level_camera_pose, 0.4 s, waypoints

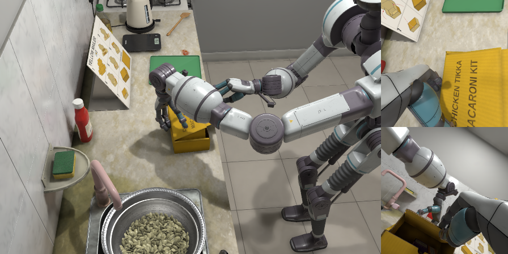R 123 1057 1206, -78 62 -12, -61 -79 -8, 0, tips 22 49 152, 30 66 154, 6 68 152. L -46 1122 1127, 45 80 -40, 59 -60 -54, 103, tips 22 2 153, 28 -123 153, 6 -118 155. Base. Camera 2112, 1 71 70, 100 -1 0
R531764552422562488439421492000t500500500i500500500m500500500 L489781532545580460559440446103t500500500i500500500m500500500 B500500500

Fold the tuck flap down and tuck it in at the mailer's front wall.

R530769551415550487450414493000t503521491i498483493m500497498 L489781532545579459558439446088t500499500i504510502m500499500
